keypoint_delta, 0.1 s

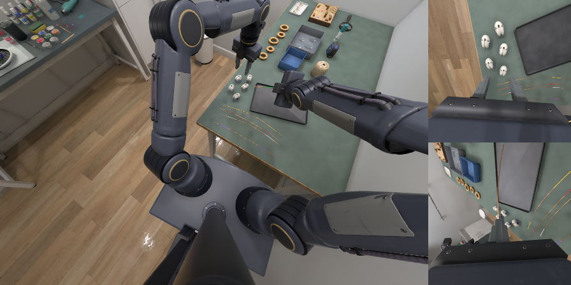R 250 448 407, 2 70 71, -17 71 -69, 0. L 129 490 559, -1 100 -1, 73 0 -69, 44. Camera 1457, 0 93 36, 100 0 0

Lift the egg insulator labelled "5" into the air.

R553507496496466523499471528 L525532517496500499502499505
